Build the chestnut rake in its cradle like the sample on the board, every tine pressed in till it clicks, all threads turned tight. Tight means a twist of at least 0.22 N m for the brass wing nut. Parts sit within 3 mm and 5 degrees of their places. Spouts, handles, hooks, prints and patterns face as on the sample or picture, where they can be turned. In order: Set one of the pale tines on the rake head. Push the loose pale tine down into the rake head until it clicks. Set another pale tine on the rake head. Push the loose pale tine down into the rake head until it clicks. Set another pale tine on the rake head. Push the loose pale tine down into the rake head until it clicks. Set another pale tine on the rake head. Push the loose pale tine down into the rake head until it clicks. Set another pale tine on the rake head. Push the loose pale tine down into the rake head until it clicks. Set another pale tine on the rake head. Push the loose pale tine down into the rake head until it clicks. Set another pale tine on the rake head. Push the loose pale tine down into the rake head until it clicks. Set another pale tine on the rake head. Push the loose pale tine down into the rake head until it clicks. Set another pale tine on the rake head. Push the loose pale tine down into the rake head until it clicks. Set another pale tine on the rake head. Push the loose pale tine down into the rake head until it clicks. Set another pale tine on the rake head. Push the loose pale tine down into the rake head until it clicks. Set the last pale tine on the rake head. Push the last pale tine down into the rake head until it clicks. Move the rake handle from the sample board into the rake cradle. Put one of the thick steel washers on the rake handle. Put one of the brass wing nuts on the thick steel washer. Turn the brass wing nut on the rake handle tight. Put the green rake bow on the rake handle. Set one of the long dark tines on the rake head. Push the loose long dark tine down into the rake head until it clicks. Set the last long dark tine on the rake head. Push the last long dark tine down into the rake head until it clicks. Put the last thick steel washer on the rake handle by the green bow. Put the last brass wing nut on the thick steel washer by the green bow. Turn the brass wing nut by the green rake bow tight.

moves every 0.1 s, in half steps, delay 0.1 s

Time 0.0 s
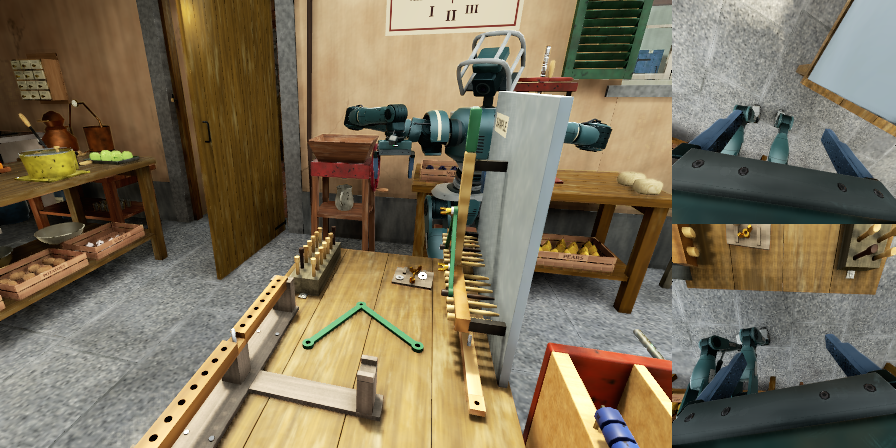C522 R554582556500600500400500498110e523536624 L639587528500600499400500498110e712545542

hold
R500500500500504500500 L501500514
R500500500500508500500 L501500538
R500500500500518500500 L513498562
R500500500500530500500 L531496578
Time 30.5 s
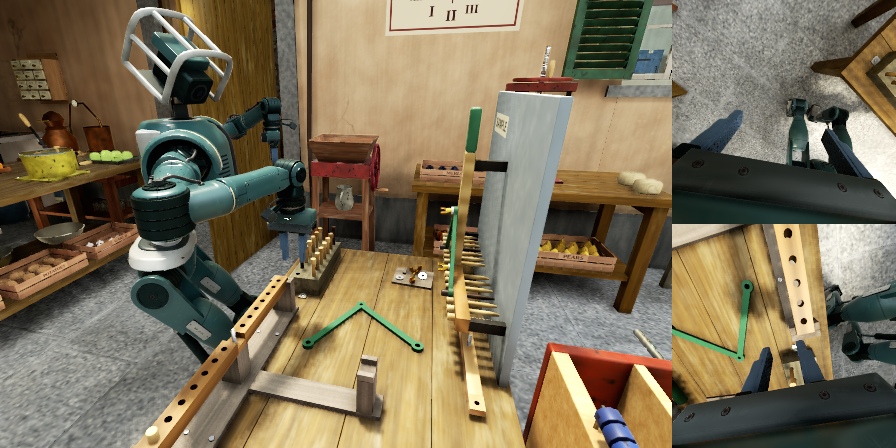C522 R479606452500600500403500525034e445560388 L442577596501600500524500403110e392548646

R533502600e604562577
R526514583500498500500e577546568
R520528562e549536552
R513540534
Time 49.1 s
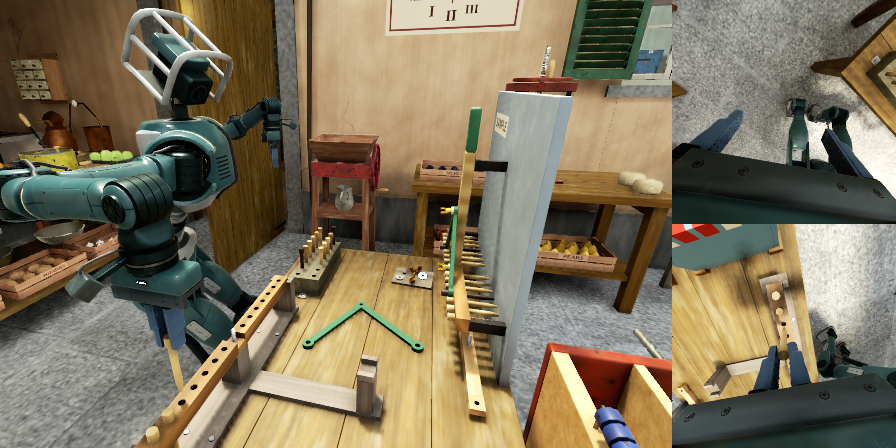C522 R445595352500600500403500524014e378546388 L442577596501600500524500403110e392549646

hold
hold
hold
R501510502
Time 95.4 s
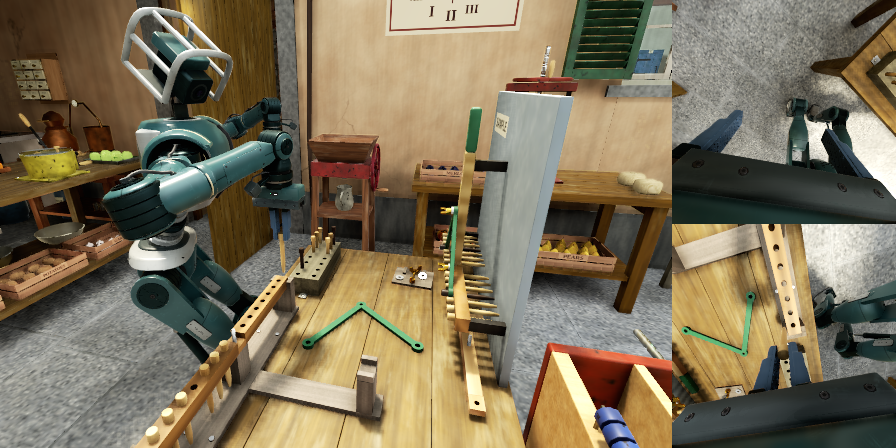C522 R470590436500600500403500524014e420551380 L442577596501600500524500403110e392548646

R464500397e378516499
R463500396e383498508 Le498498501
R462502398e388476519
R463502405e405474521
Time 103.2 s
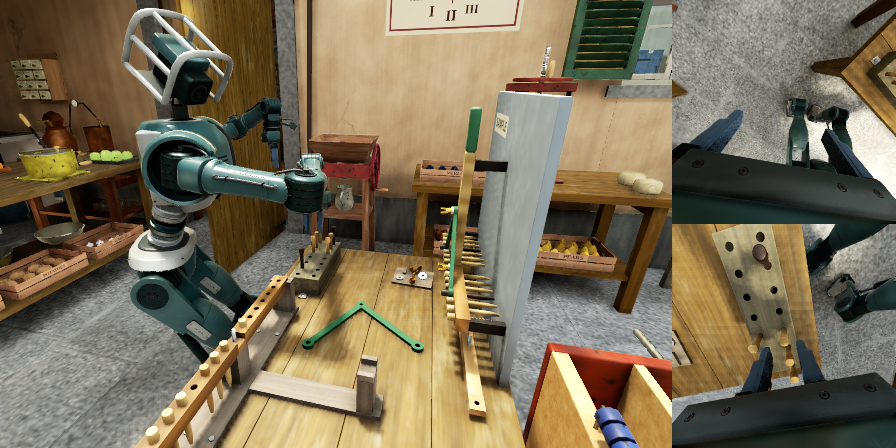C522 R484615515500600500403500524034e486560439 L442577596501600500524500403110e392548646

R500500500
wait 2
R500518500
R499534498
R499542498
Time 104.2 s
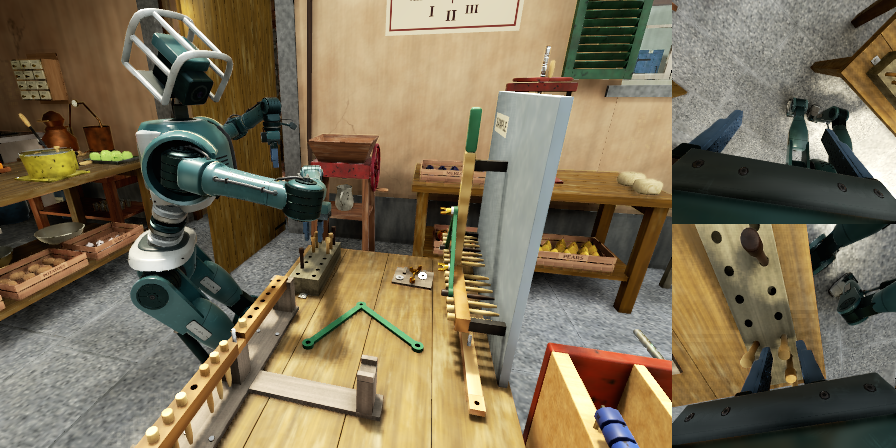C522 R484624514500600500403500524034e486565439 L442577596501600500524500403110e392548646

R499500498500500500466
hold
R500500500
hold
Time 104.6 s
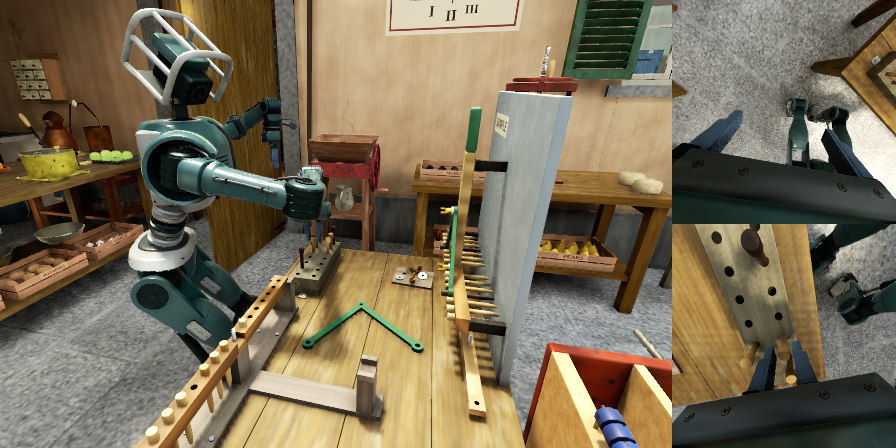C522 R484624514500600500403500524016e486565439 L442577596501600500524500403110e392548646

hold
hold
R500496500
R500474500
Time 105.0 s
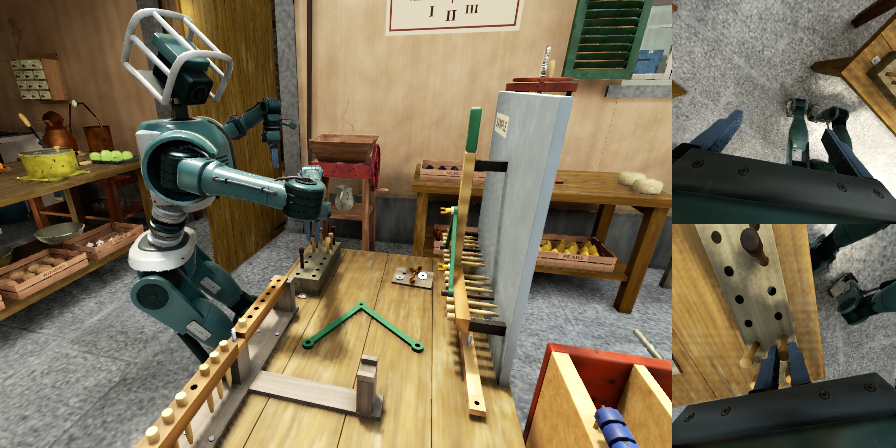C522 R484624514500600500403500524014e486565439 L442577596501600500524500403110e392548646

R500448500
R500420500
R499398498
R497392486
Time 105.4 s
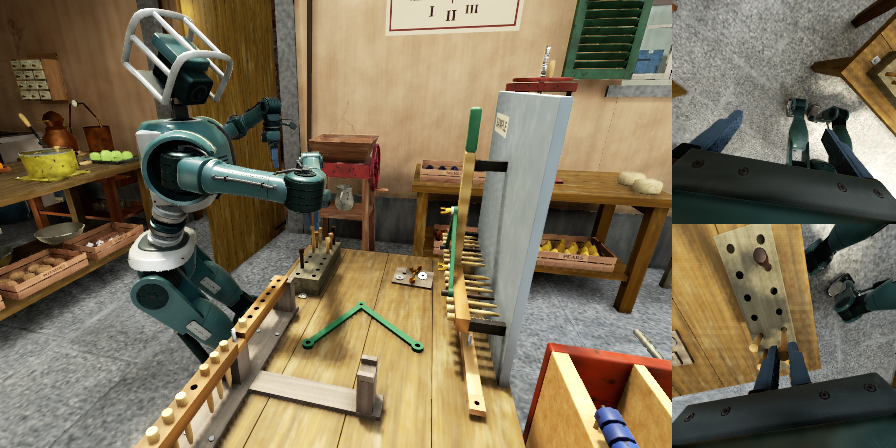C522 R484608514500600500403500524014e486557439 L442577596501600500524500403110e392548646

R491400469
R485422440
R480448416e471472421
R476474400e457484403
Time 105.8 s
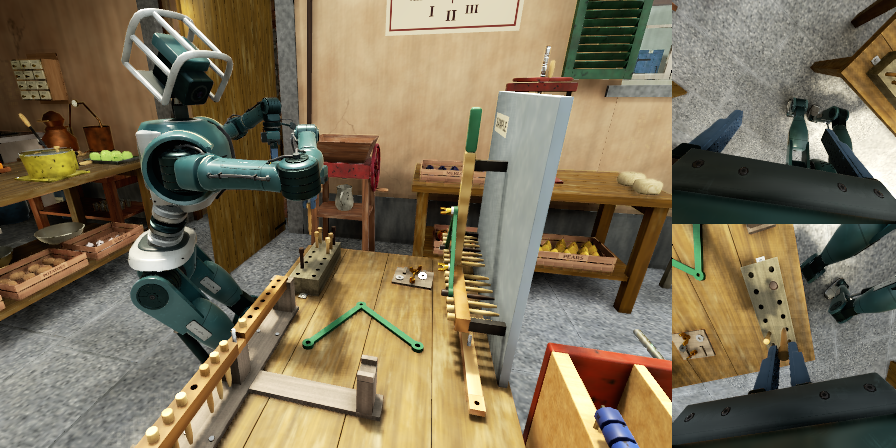C522 R481591502500600500403500524014e483549428 L442577596501600500524500403110e392548646

R473492395
R474500392
R473502390
R474502392
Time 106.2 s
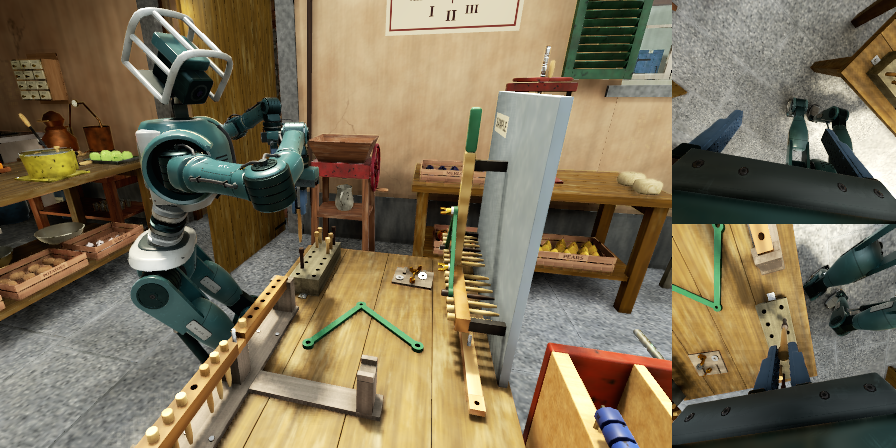C522 R476589479500600501403500524014e469549405 L442577596501600500524500403110e392548646

R473500393
R473500393
R473502393
R474500392
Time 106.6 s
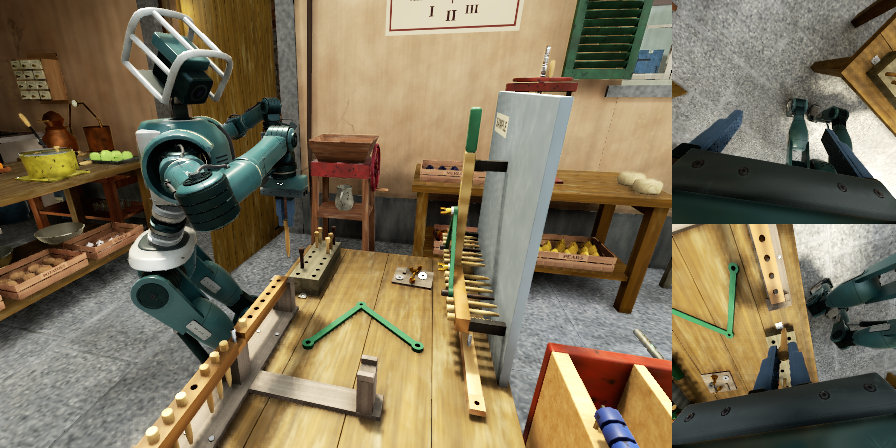C522 R469590453500600500403500524014e444550387 L442577596501600500524500403110e392548646

R474500392
R474500392
R474500392e362504485 Le501500502
R474500392e373510497
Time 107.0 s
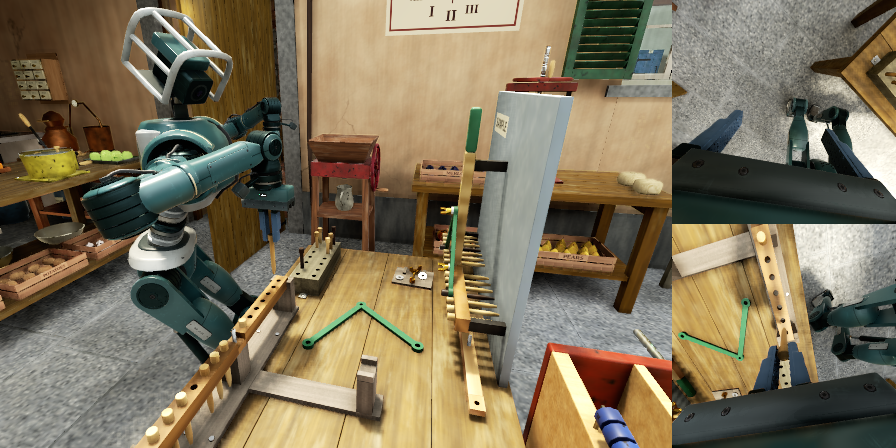C522 R465589433500600500403500524014e413550380 L442577596501600500524500403110e392548646

R473500395
R474502401e400492515
R480506412e419482517
R485520436
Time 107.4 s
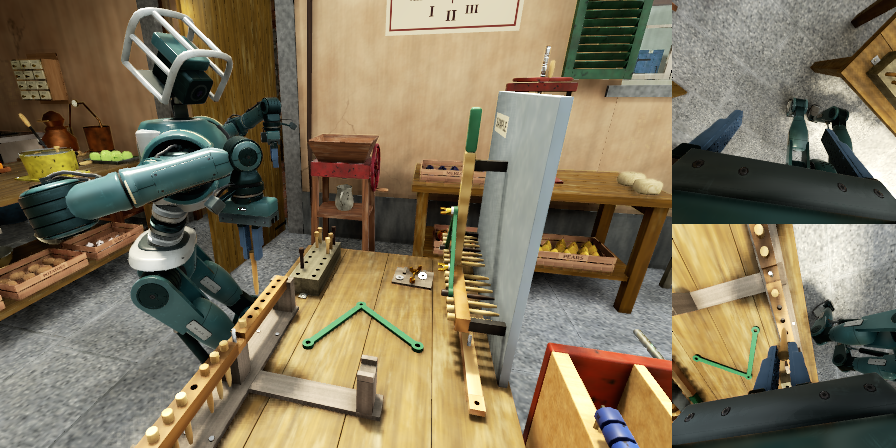C522 R459591410500600500403500525014e391549383 L442577596501600500524500403110e392548646

R491530460
R495522482
hold
hold
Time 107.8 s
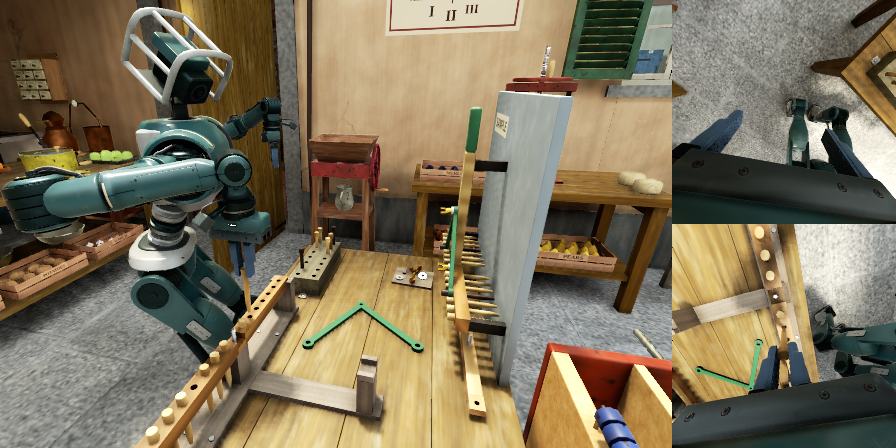C522 R458594407500600500403500524014e387548384 L442577596501600500524500403110e392548646

hold
hold
R500510500
R500520500
R500526500
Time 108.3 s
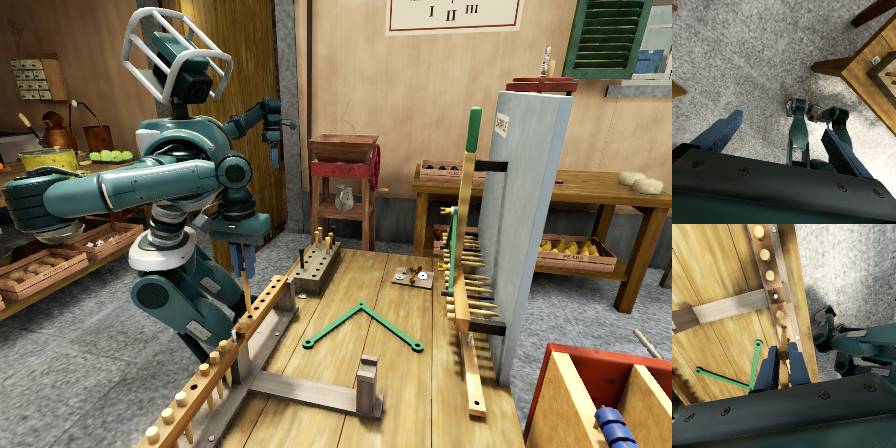C522 R458596407500600500403500524014e387548384 L442577596501600500524500403110e392548646

R500526500
R500532500
R500538500
R500538500
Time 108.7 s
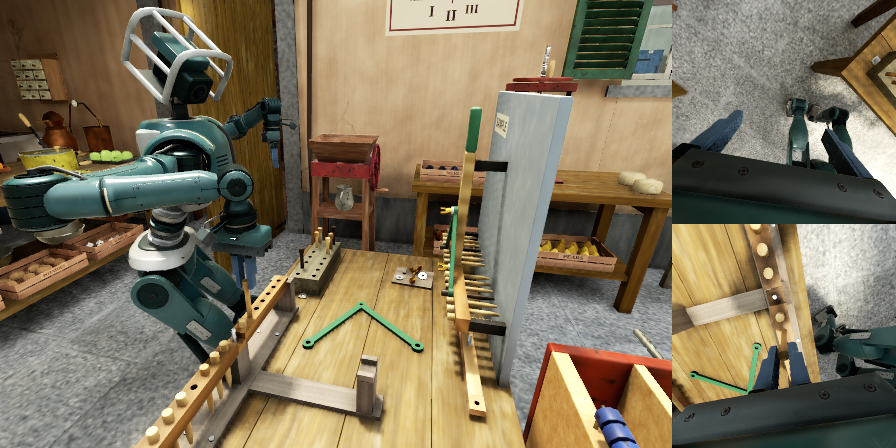C522 R458603407500600500403500524014e386547384 L442577596501600500524500403110e392548646

R500534500500500500510e502508499
R500522500500500500509e502508499
hold
hold
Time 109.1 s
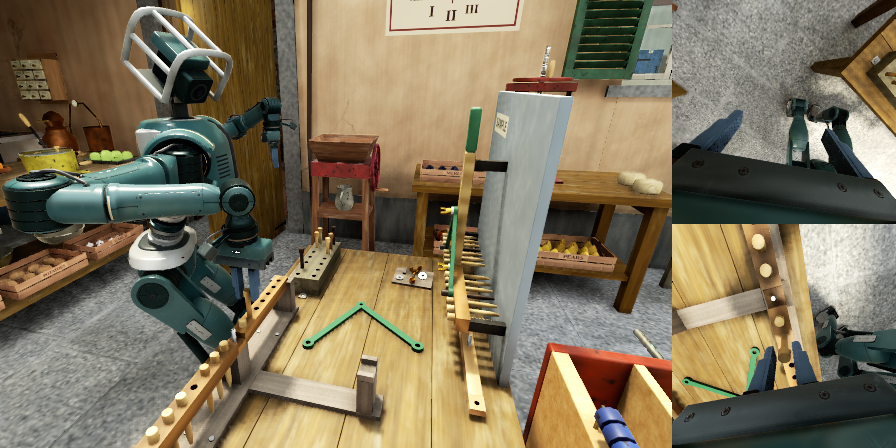C522 R458608407500600500403500524023e387548384 L442577596501600500524500403110e392548646

R500498500
R500484500
R500470500
R500462500
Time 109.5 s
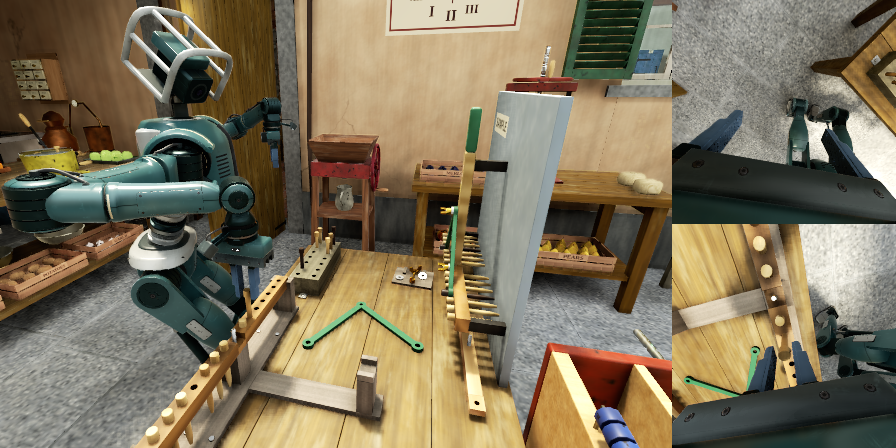C522 R458604407500600500403500524023e386548384 L442577596501600500524500403110e392548646

R500464500
R500478500
hold
hold
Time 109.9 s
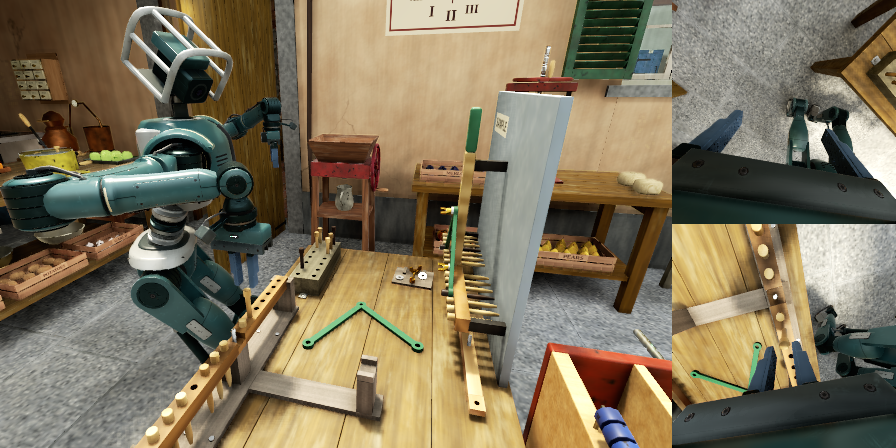C522 R458600407500600500403500524023e386548384 L442577596501600500524500403110e392548646

R500500500500500500477
hold
hold
hold
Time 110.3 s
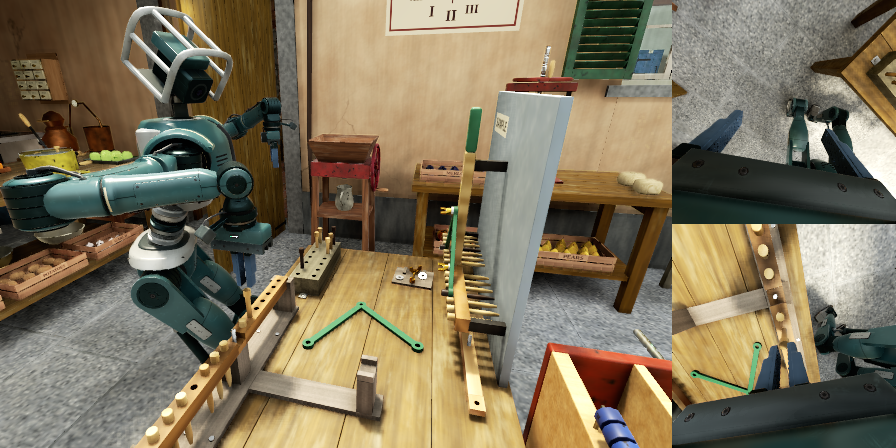C522 R458600407500600500403500524003e386548384 L442577596501600500524500403110e392548646

hold
hold
R500504500
R500522500
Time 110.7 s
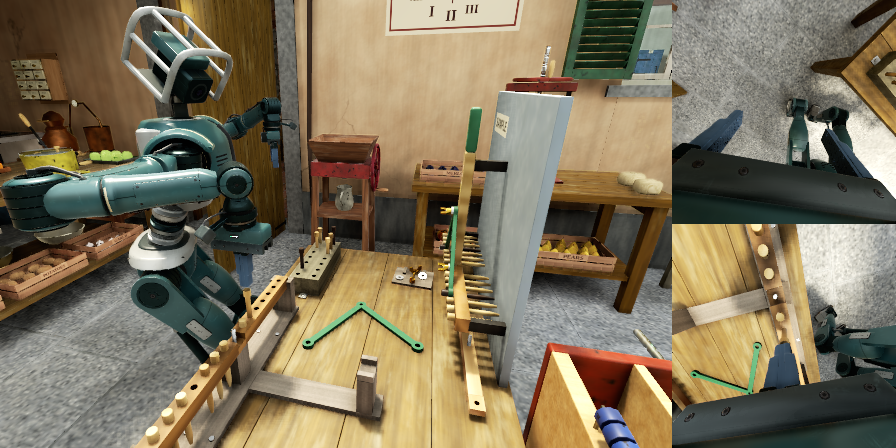C522 R458600407500600500403500524000e386548384 L442577596501600500524500403110e392548646

R500540500
R500552500e497504499
R500556500
R499560498
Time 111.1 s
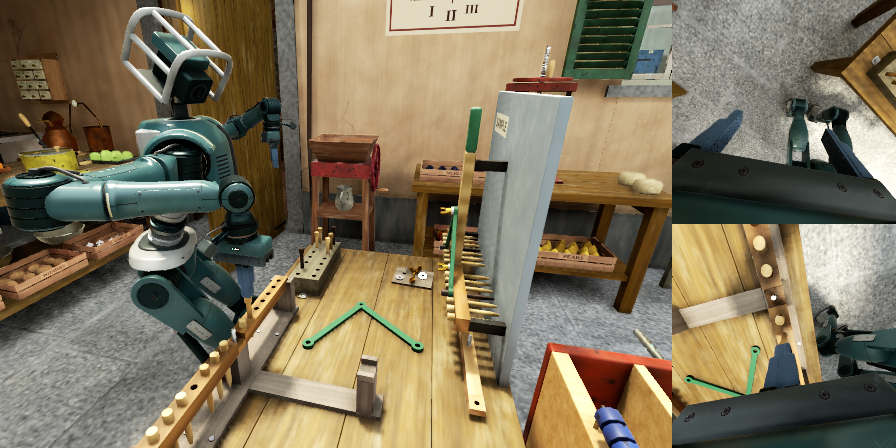C522 R458609407500600500403500524000e387548384 L442577596501600500524500403110e392548646

R499558498
R499550498
R499538498
R499528498
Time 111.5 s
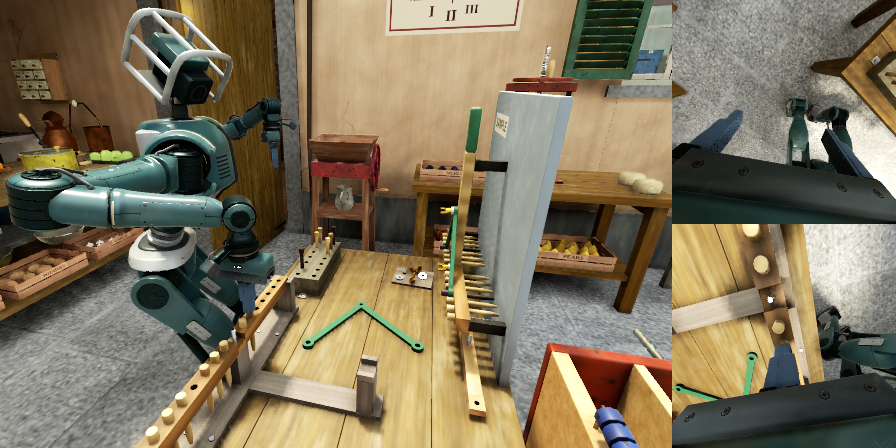C522 R458616407501600500403501524000e388547384 L442577596501600500524499403110e392548646

hold
hold
hold
R500504500e497508499
R504478507501500502534
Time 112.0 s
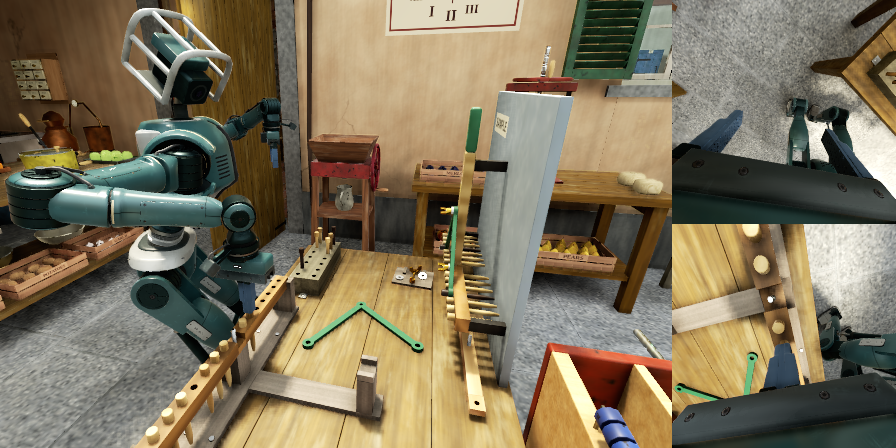C522 R458616407500600500403500524000e388548384 L442577596501600500524500403110e392548646

R514450533
R521438563
R532460585
R537486595
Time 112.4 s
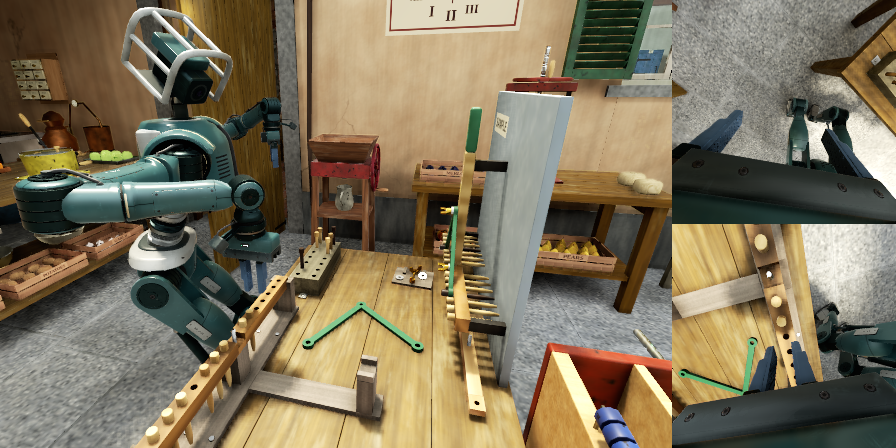C522 R463606419500600500403500524031e397548381 L442577596501600500524500403110e392548646

R539498604
R538500606
R537500604
R539500604
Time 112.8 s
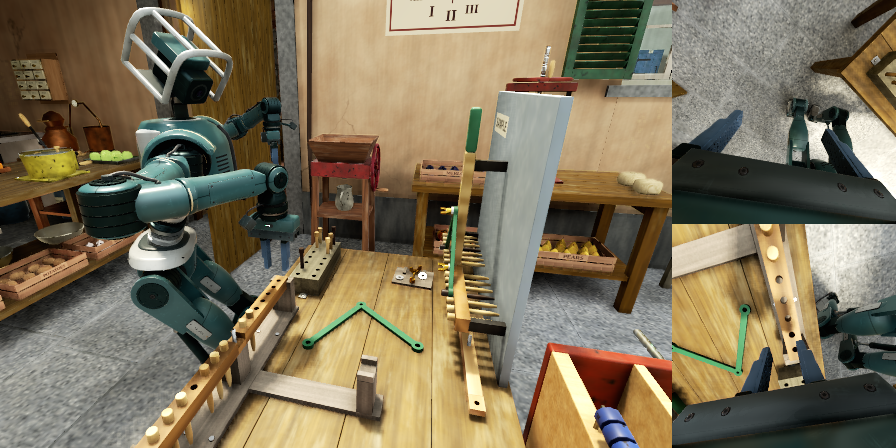C522 R470606441500600499403500524034e425550381 L442577596501600500524500403110e392548646

R539500604
R537500604e632510552
R537500604e623508565
R539500604e614504574
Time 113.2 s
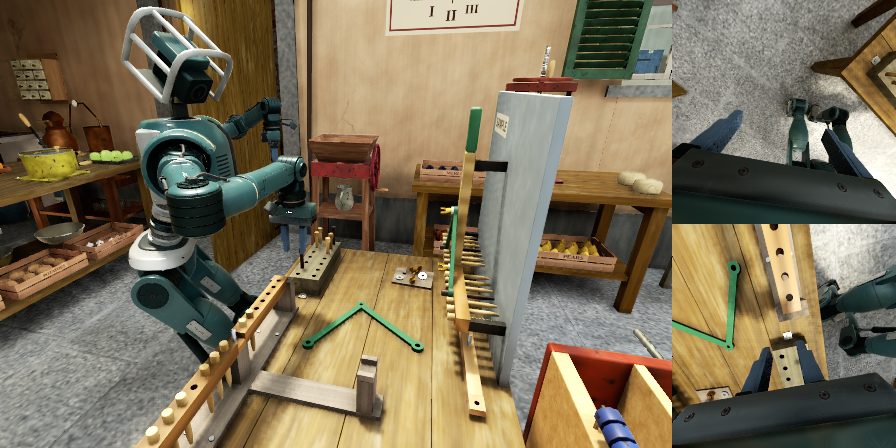C522 R479606463500600500403500525034e453553392 L442577596501600500524500403110e392548646

R539502604e602506583
R538500606e593504590
R537500604e581502593
R537500604
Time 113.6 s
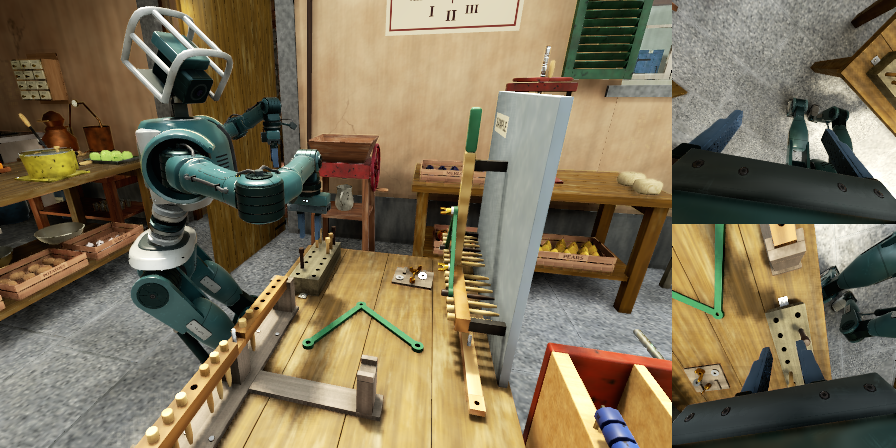C522 R487606485500600499403500525034e474553411 L442577596501600500524500403110e392548646

R539500604
R537502600
R531512583
R523526562
